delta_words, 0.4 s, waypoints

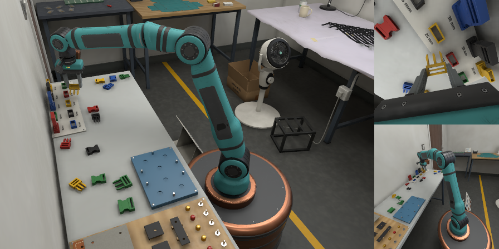R -497 713 1220, -1 100 8, -100 -1 -7, 47. Base. Camera 1632, 2 60 80, 100 -4 0

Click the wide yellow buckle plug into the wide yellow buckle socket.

R left 53 up 20 away 18 tipaway 21 ccw 42 tipleft 10 close 10 B500500500
